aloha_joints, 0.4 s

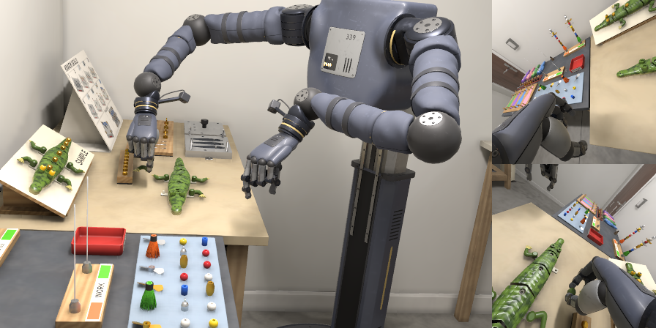R joints 75 62 -104 94 108 -33 -39, 510 -260 63, -4 2 -100, 55 84 0, 3, tips 15 33 124, 16 57 126, 6 45 62, -10 42 56, -22 41 51. L joints 57 40 -87 130 22 -91 88, 420 100 103, 0 0 -100, -100 0 0, 34, tips 15 -13 124, 15 -80 125, 6 -43 74, -10 -41 66, -21 -39 60. Torso joints 794. Base. Camera 1177 1020 527, -58 -76 -29, -81 59 9
[0.990, 0.707, -1.522, 2.272, 0.377, -1.580, 1.536, 0.35, 0.015, -0.013, 0.124, 0.015, -0.080, 0.125, 0.006, -0.043, 0.074, -0.010, -0.041, 0.066, -0.021, -0.039, 0.060, 1.315, 1.077, -1.813, 1.646, 1.882, -0.573, -0.688, 0.03, 0.015, 0.033, 0.124, 0.016, 0.057, 0.126, 0.006, 0.045, 0.062, -0.010, 0.042, 0.056, -0.022, 0.041, 0.051, 0.794, 0.000, 0.000, 0.000]

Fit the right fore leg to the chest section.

[0.989, 0.704, -1.524, 2.272, 0.374, -1.583, 1.537, 0.35, 0.015, -0.012, 0.124, 0.015, -0.080, 0.125, 0.006, -0.044, 0.073, -0.010, -0.041, 0.066, -0.022, -0.039, 0.059, 1.289, 0.926, -1.786, 1.587, 1.974, -0.668, -0.891, 0.00, 0.017, 0.043, 0.121, 0.018, 0.047, 0.123, 0.006, 0.045, 0.062, -0.011, 0.042, 0.056, -0.021, 0.041, 0.051, 0.795, 0.000, 0.000, 0.000]
